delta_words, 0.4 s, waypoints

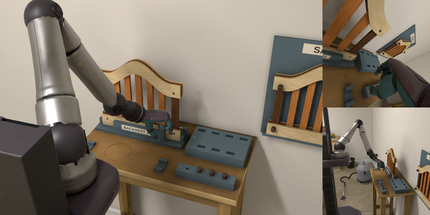R -8 821 1098, 33 94 -6, 83 -26 49, 20, tips 15 22 124, 15 71 125, 7 43 74, -10 41 66, -21 39 60. Base. Camera 1761, -1 54 84, 100 2 0

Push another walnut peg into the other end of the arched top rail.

R right 111 down 40 near 68 tipnear 23 ccw 9 close 1t500500500i500500500m500500499r500500499l500500500 B500500500
